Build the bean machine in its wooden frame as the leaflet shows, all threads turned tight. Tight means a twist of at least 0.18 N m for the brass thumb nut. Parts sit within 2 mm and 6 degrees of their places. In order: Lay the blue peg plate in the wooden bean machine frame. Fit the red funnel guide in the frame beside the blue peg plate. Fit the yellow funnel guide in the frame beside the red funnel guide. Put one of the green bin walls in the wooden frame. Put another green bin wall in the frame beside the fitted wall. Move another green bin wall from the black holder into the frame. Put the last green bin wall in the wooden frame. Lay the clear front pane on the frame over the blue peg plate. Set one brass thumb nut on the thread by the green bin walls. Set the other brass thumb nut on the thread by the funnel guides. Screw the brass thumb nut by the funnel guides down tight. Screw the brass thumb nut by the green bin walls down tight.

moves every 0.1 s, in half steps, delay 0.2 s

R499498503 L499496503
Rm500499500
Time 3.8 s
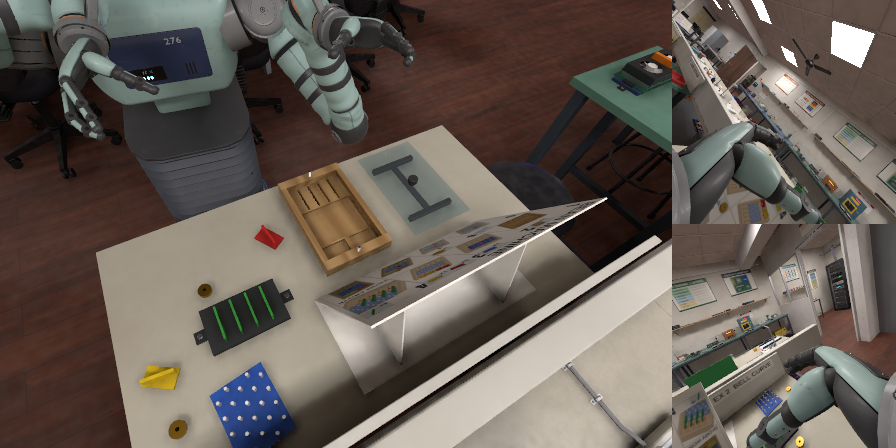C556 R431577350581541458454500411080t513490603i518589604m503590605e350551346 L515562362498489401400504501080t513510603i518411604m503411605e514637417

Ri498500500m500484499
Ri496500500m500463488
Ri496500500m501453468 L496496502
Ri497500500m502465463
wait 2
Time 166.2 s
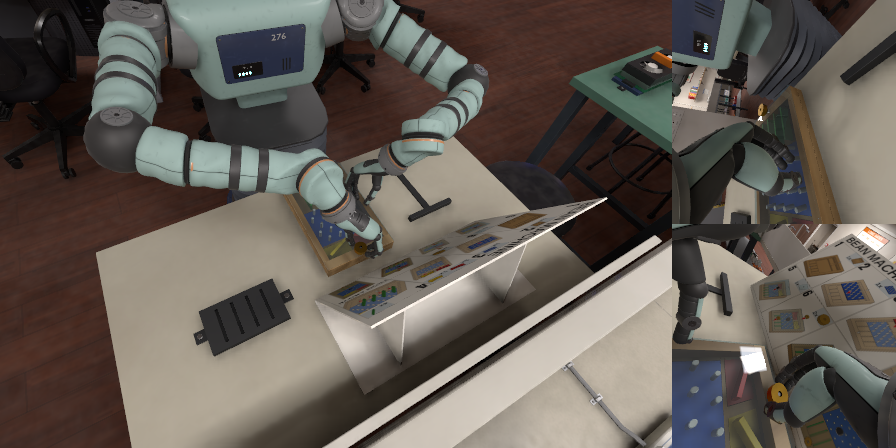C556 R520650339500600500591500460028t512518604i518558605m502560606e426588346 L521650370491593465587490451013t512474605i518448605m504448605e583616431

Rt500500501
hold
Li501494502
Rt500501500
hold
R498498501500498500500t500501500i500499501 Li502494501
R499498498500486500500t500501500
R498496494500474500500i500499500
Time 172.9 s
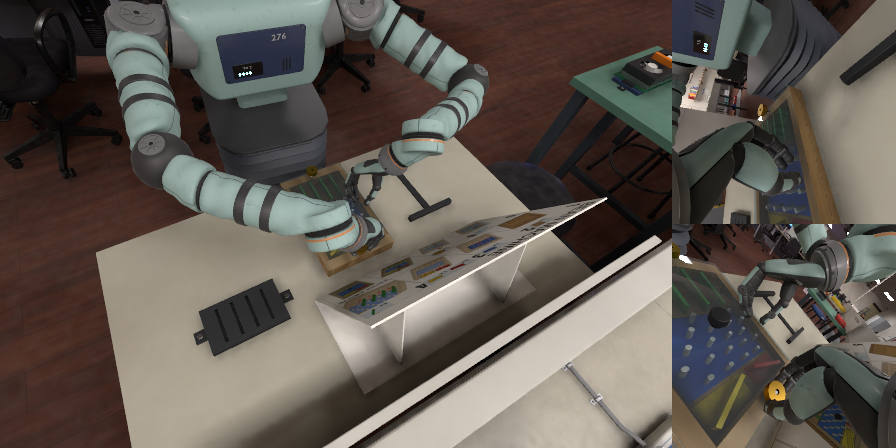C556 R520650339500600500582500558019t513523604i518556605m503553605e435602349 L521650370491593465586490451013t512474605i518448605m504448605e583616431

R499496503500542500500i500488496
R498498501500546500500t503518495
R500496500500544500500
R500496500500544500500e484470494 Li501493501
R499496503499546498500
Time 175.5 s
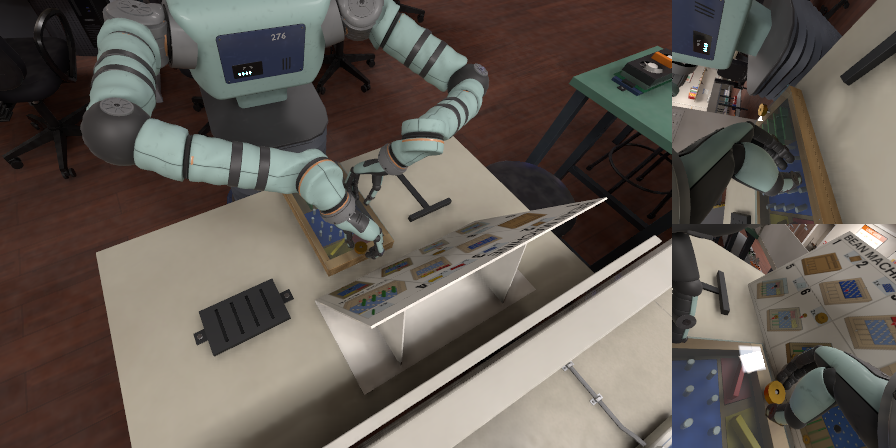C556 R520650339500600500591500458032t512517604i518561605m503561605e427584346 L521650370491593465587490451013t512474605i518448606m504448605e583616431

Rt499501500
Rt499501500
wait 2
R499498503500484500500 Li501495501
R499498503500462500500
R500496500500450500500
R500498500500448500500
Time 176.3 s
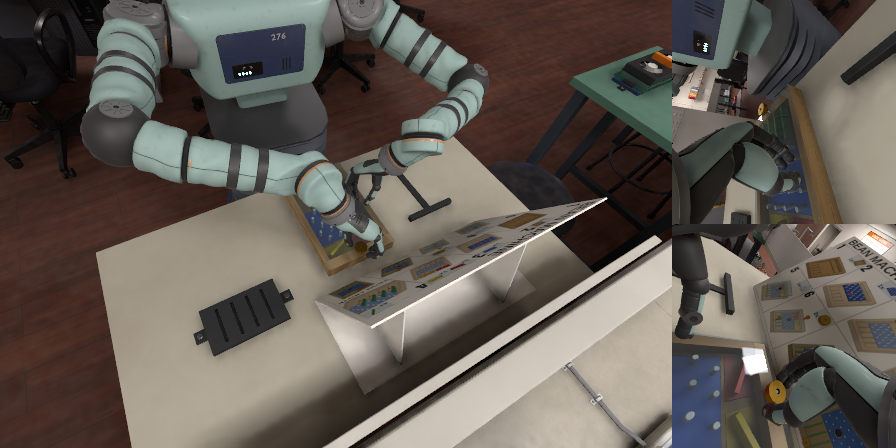C556 R520650339500600500596500471031t512517604i518560605m503561606e426586346 L521650370491593465587490451013t512474605i518448605m504448605e582616431

R501498502500446500500
R499498503500444500500
R498498501500446500500
R499498503500446500500
R499498503499444498500
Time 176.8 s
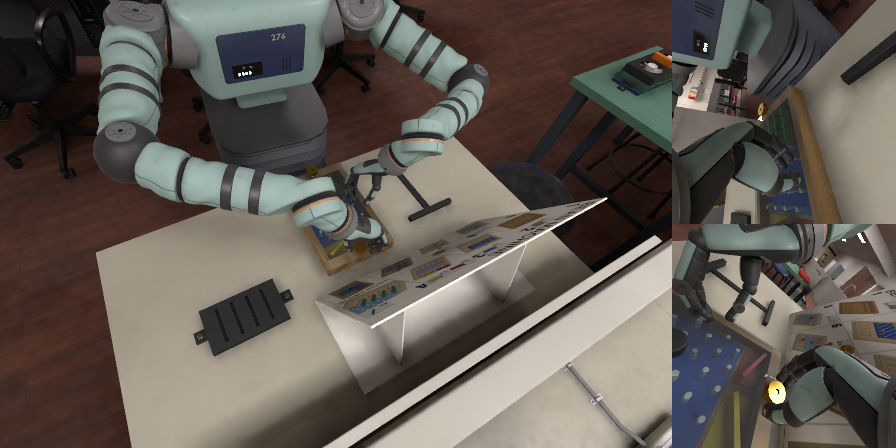C556 R520650339499600500596500527031t512517604i518560605m503561606e427596346 L521650370491593465587490451013t512474605i518448605m504448605e583616431

R499498503499446498500
R499498503500460500500
hold
hold
hold
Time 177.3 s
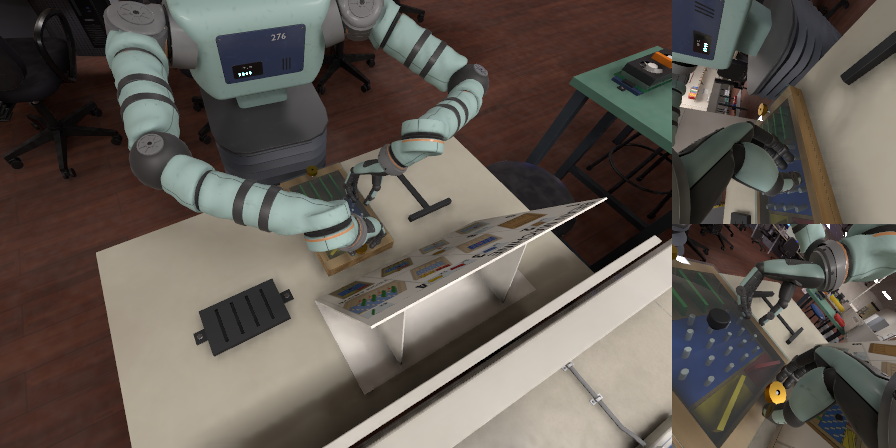C556 R520650339500600501581500558031t512517604i518560605m503561606e435601349 L521650370491593465587490451014t512474605i518447605m504448605e582616431

Rt500503500i500497500m500496500
Rt500505500i500495500m500494500
Rm500494500
Rt500504500i500495500m500494500
Rt500499500i501500500m500494500
Rt500505499i500497499m500498499
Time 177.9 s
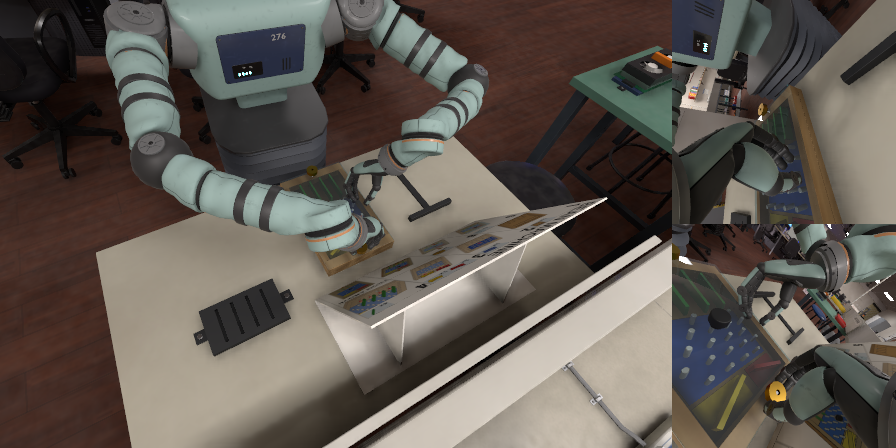C556 R520650339500600500582500558022t513521605i518556605m503555606e435601349 L521650370491593465587490451014t512474605i518448605m504448605e583616431

Rt501515496i499491497m500496497
Rt502519495i499489497m500495497
R498496501499504498500 Li501496501
R500496500498518501500i500489497m501494498
R500496500498534501500e478484490
R498498501500540500500
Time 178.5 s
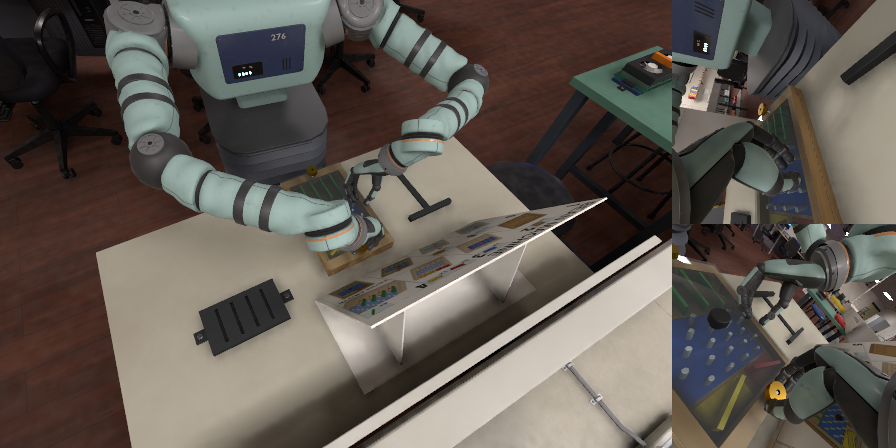C556 R520650339500600500585500553019t513523604i518555605m503553605e433601349 L521650370491593465587490451013t512474605i518448605m504448605e583616431

R498498501502540499500
R498496501500542500500
R499496503500542500500
R499498503500542500500
R498496501500542500500t508517495
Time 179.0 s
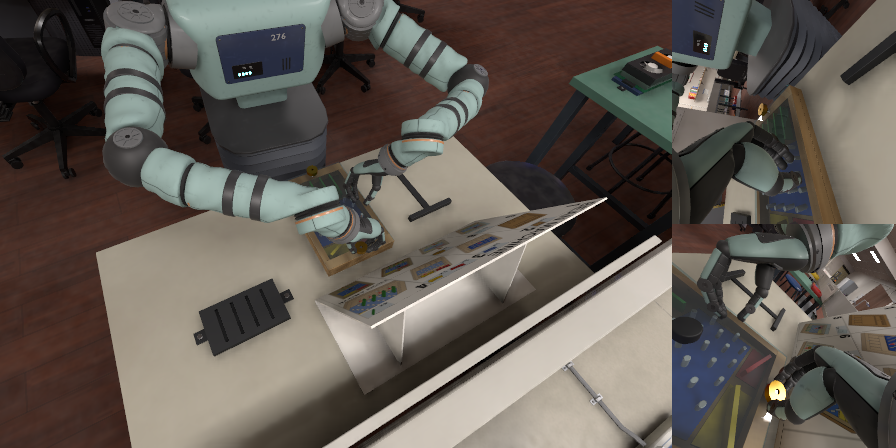C556 R520650339500600500598500520017t509523604i519554605m504553605e427594346 L521650370491593465587490451013t512474605i518448605m504448605e583617431

R498496501500542500500t510520494i498488496m500494498e503460501
R498498501500542500500t512522492i498487495m500492497
R499496503500542500500t512523492i498486495 Li502496502
R499496503500538500500t514522492
R501496506500522500500i498484494m500495498
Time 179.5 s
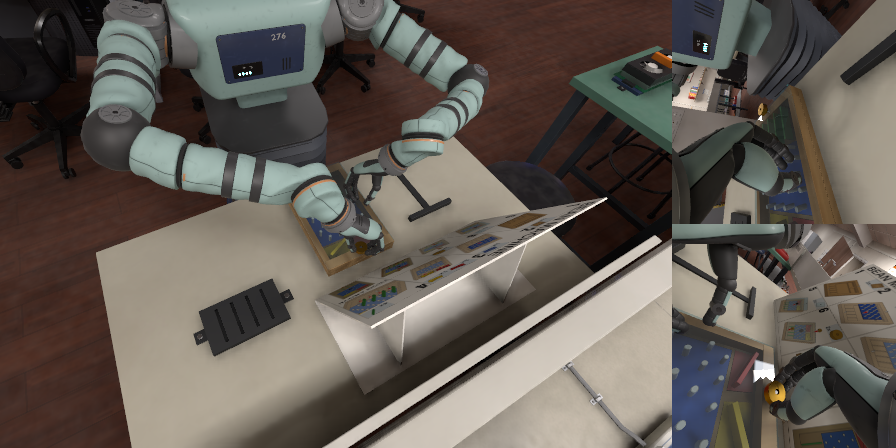C556 R520650338500600500597500476014t506526603i519555605m504551605e427584346 L521650370491593465587490451013t512474605i518448605m504448605e582616431

R501496508500508500500 Li501496501
R501496508
Rt515520492i499483494m500497499
R499498503500500500500 Li500496501
hold
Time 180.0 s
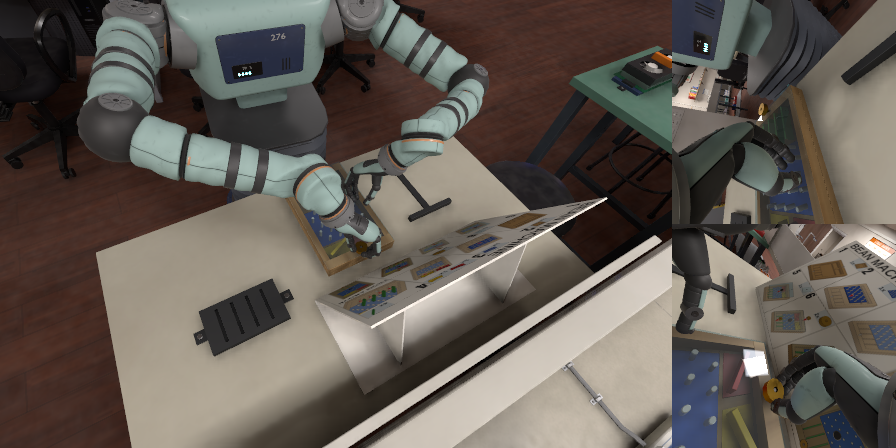C556 R520650338500600499594500466012t507527603i517555605m503549604e427582346 L521650370491593466586490451013t512474605i518448606m504448605e583616431

hold
Rt514519492i500482493m500500499
Rt511516494i500486495
Rt505506499i500494499m500499500
R503496507t500499500i499500500m500500501 Li500495501
Rt500499500i499501500m500501501
Rt501499500i499502500m500502500
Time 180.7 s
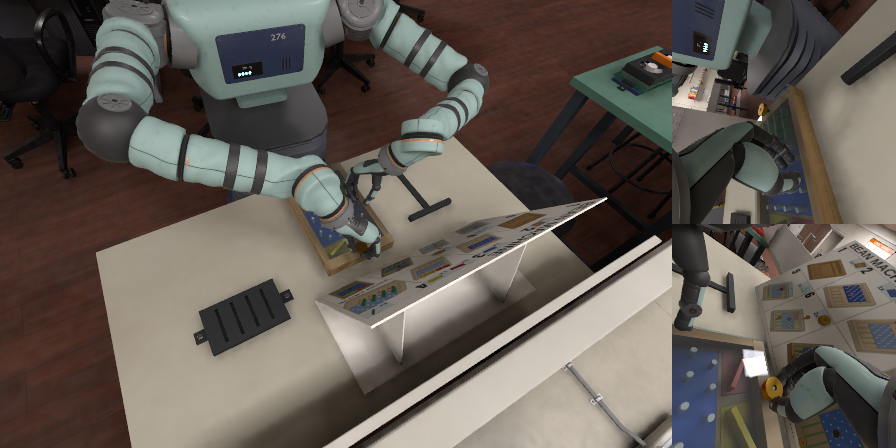C556 R519650337501600499594499467013t509527603i518556606m503548604e427582346 L521650370491593466586490451013t512474605i518448606m504448605e583616431

Rt502499500i500502500m500503500
Rt503496500i500505500m500507500 Li501496501
Rt505493501m500511501
Rt506493501i500502500m500509501
Rt505495501
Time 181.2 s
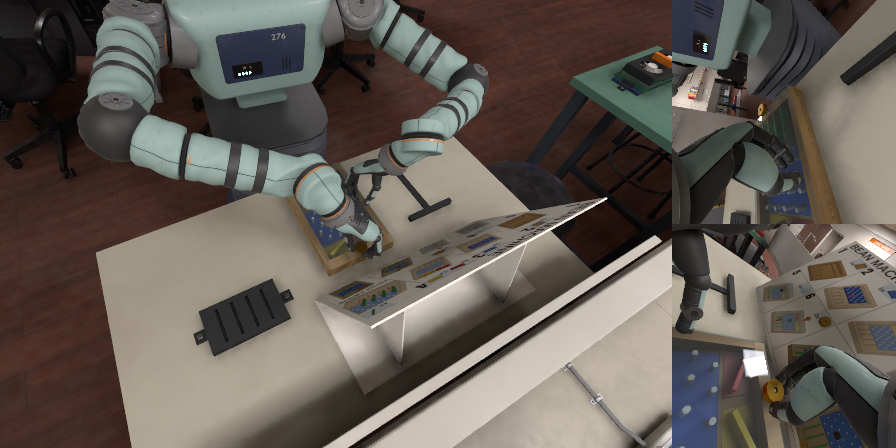C556 R520650338500600499594499467025t509520604i517561606m503556604e427582346 L521650370491593465586490451013t512474605i517448605m504448605e582616431

Rt502499500i501500500 Li502495501
Rt500501500
hold
Li501496501
hold
R499498503500496500500
R500498504501476502500
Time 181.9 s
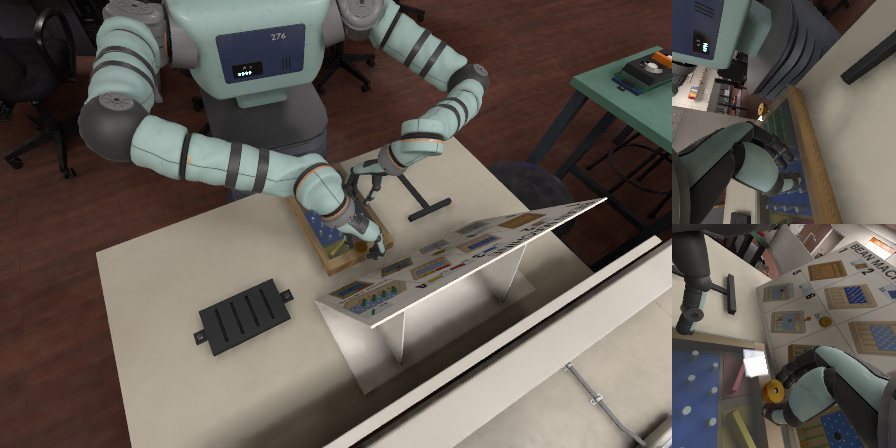C556 R520650338500600500594500467031t513517604i518561606m503561605e427582346 L521650370491593465587490451014t512474605i518448605m504448605e582616431

R501496506501452502500 Li501496502
R501496506500440500500
R500498504500438500500
R499498503500438500500
R499498503500438500500
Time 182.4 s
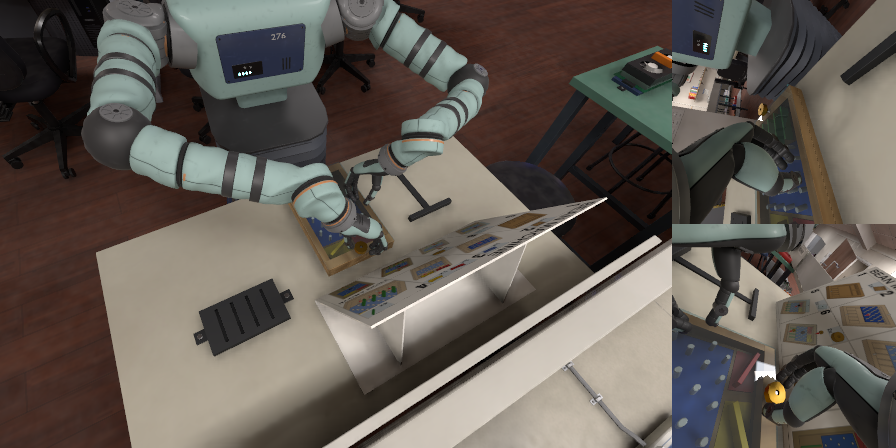C556 R520650339499600500600501508031t513518604i518561606m503561605e427591346 L521650370491593465587490451013t512474605i518448606m504448605e582616431

R499498503500436500500
R499498503500440500500
R499498503500462500500 Li501495501
R499498503500486500500
R498498501
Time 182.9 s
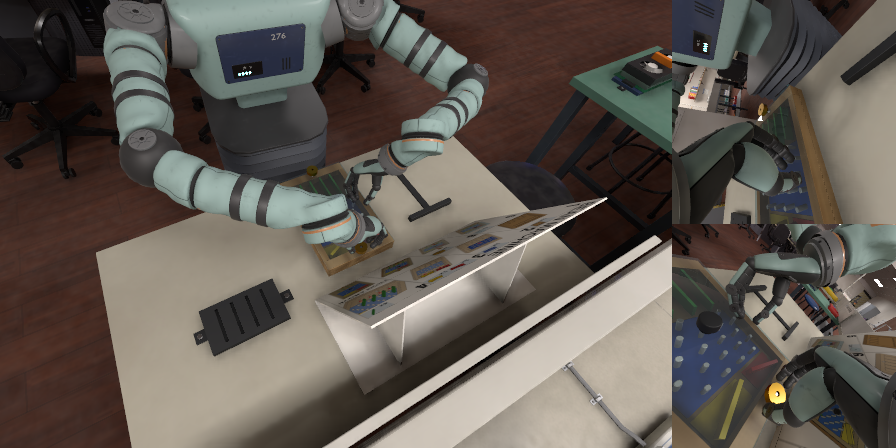C556 R520649340500600500583500556031t513518604i518561606m503561605e435600349 L521650370491593465587490451013t512474605i518448606m504448605e582616431

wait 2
Rt500502500i500497500m500498500
Rt500505500i500494500m500495500
Ri500494500
Rt500499500i500494500m500495500
Ri500494500m500495500 Li501495501
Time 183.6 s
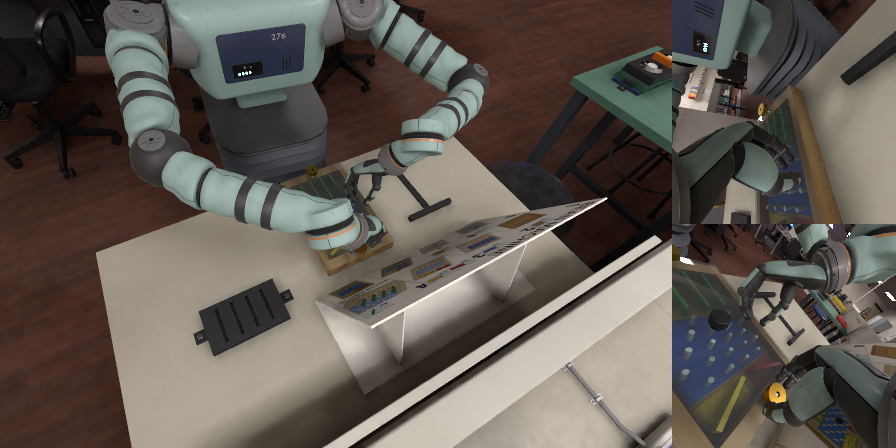C556 R520650340499600500581501558024t513520605i518556606m503557605e435600349 L521650370491593465587490451013t512474605i518448605m504448605e582616431

Rt500499500i500494500m500495500
Ri500499499m500495500
Rt500505499i499495498m500499499
Rt501515497i499490496m501497498
Rt502523493i499484494m501494496
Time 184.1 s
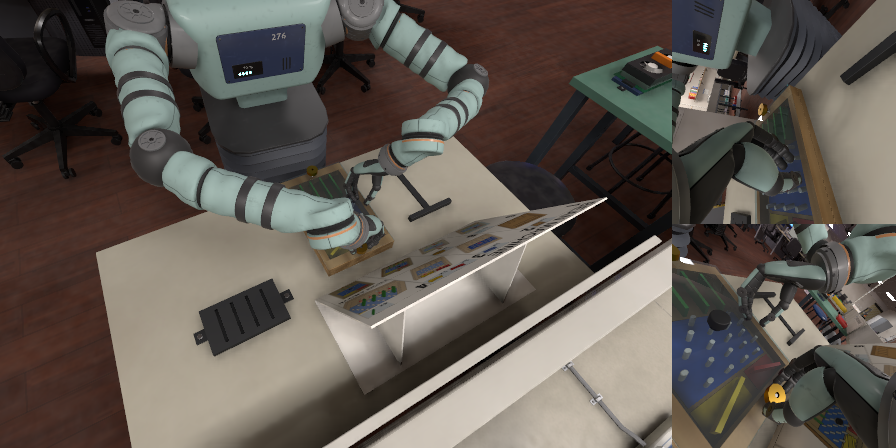C556 R520650340499600500581501558020t513520604i518552605m503553605e435600349 L521650370491593465587490451013t512474605i518448605m504448605e582616431

R498498501500502500500t502521494i499485495m501494497
R498498501500516500500i499485495m500493498 Li501496501
R498496501500534500500m500493498
R497498499500540500500t502521493i499485494m500492497e471482489
R497498499499542498500t504523492i498484493m500491496
R499496498500542500500t506523492
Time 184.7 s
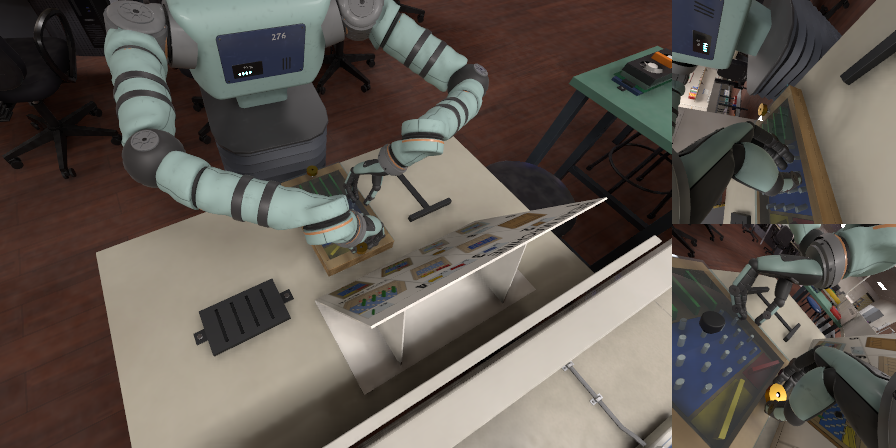C556 R520650340499600500591501541018t510521604i519551605m503553605e431597347 L521650370491593465587490451013t512474605i518448605m504448605e582617431

R499496498500542500500
R499496498500544500500t510523492
R499498498500544500500
R498496501500542500500
R496496502500542500500t513523492i498483493
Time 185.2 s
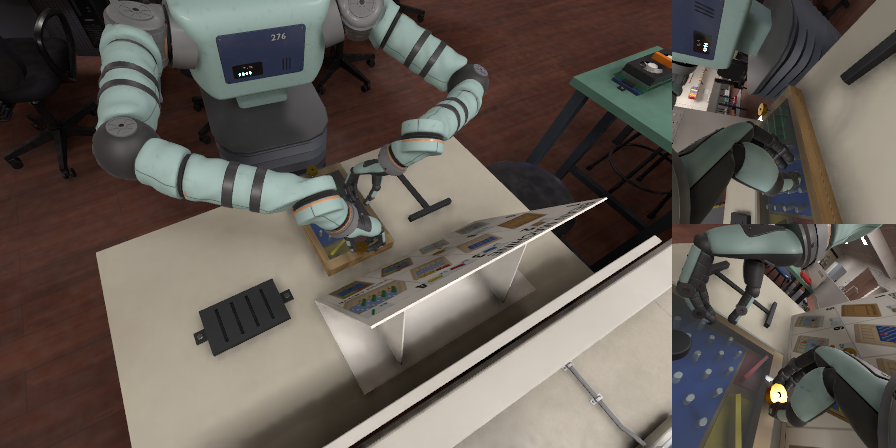C556 R520650339499600500600501506017t507522604i519551605m503552605e427589346 L521650370491593465587490451013t512474605i518448605m504448605e583617431

R496496502500542500500
R496496502500540500500t516522492
R496496502500528500500e514476507
R497496503t518522492
Li501497502
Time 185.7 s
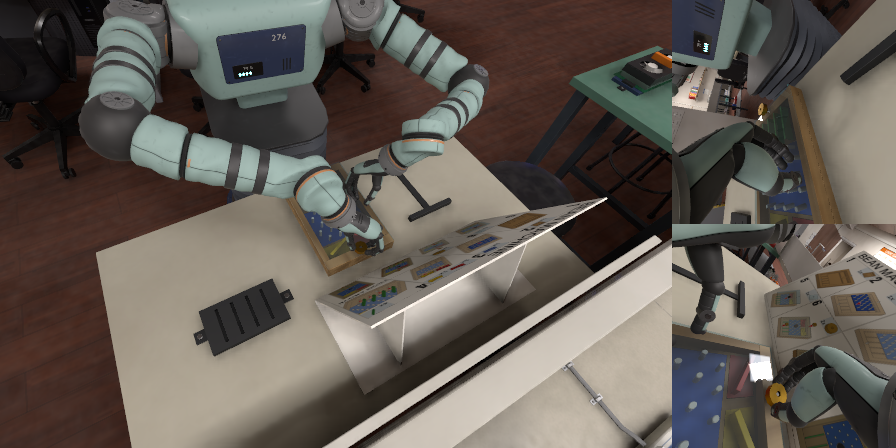C556 R520650339500600501595500468016t505523603i520551606m503553605e428580347 L521650370491593465587490451014t512474605i518447605m504448605e582616431

Rt519522492
R498498501500500500500
hold
hold
Ri497481492
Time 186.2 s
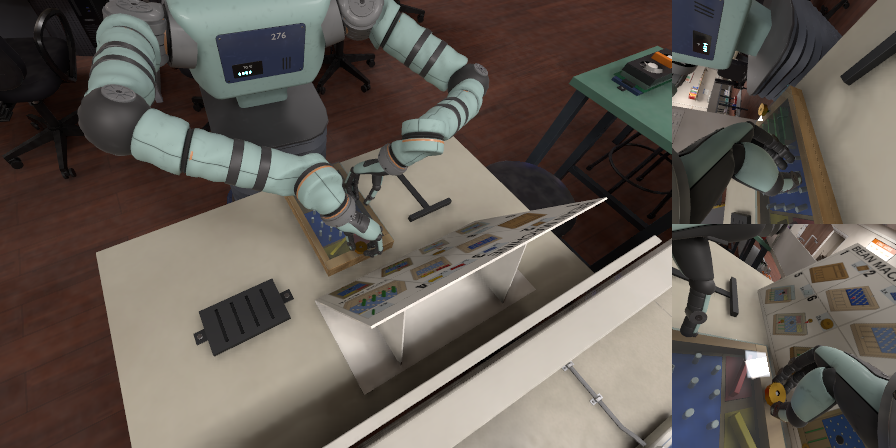C556 R520650339500600501595500468016t505523603i520552606m503552605e428580347 L521650370491593465587490451013t512474605i518448606m504448605e582616431

R498498501500500500500 Li501496500
hold
Ri495480491m501494498
Li501496501
hold
Rt509512497i497489496m500497498
Rt500501500i501500500m500500499
Rt500499500i500501500m500501500
Rt501498500i500502500m500501500
Rt502498500i500502500m500502500
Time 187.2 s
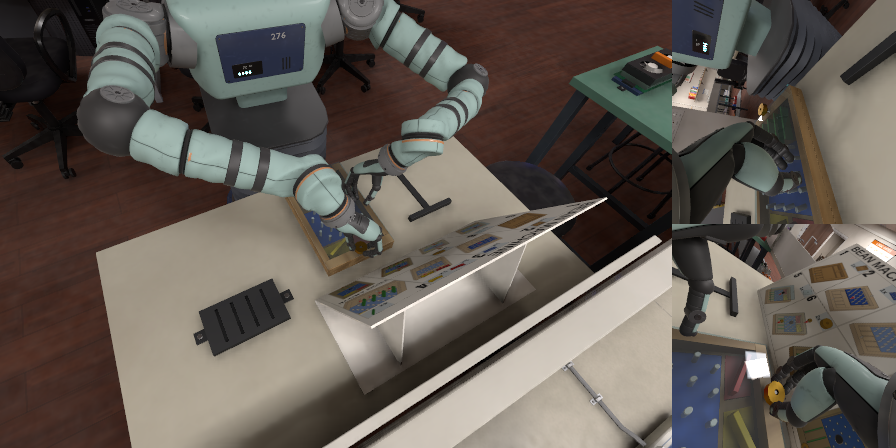C556 R520650339501600501595500468017t505522603i523553606m503552604e428580347 L521650370491593465587490451013t512474605i518448605m504448605e582616431

Rt502497500i500502500m500503500
Rt504494500i500509499m500508500
Rt505494501i498507500m500509501
Rt504498501i497505500m500506501 Li501496502
Rt503501501i496501500
